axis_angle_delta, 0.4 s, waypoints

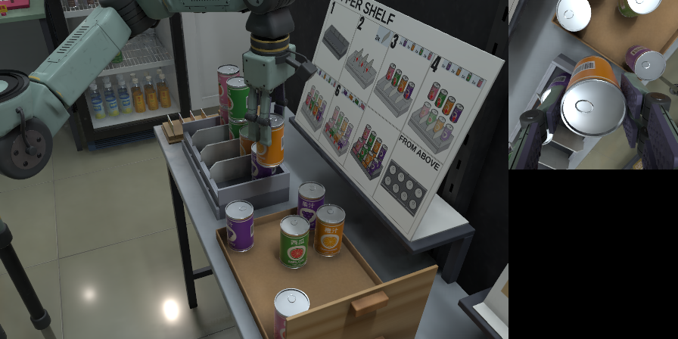R 672 -115 228, 0 -1 -100, -84 -54 0, 51. Base. Camera 385 -776 655, 29 75 -59, 93 -37 -1

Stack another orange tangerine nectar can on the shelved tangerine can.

position: 1.6 11.8 1.7; rotation: 0.02 0.00 -1.00 9.8; gripper: 4.2
base: 0.0 0.0 0.0
